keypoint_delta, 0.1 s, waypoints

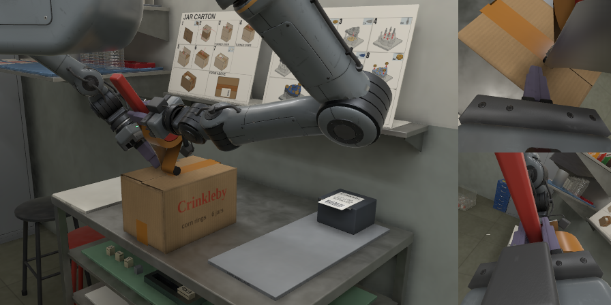R -216 187 1066, -74 0 67, 55 -57 60, 27. L -192 343 1165, 66 73 -14, -21 0 -98, 0. Base. Camera 525, 0 26 97, 100 -1 0

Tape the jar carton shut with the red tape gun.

R467509462516486517485516484 L500505498497503497498503506 B500500500
